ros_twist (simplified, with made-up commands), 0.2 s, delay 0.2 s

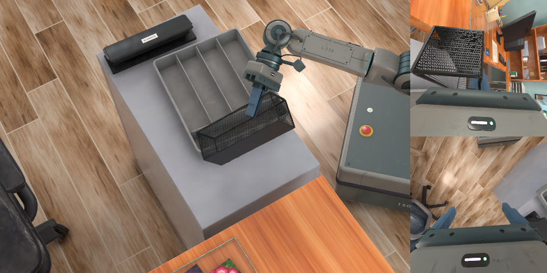R 600 -239 240, 0 0 -100, 0 100 0, 110. L 491 461 234, 11 89 -43, 42 35 84, 3. Camera 235 1351 1723, 21 -46 -86, -96 -27 -8

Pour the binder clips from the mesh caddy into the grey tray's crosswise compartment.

right_twist: {linear: {x: 0.001, y: -0.002, z: -0.001}, angular: {x: 0.00, y: 0.00, z: 0.00}}
right_gripper: {position: 0.110}
left_twist: {linear: {x: 0.046, y: -0.084, z: -0.011}, angular: {x: 0.52, y: 0.27, z: -0.03}}
left_gripper: {position: 0.000}
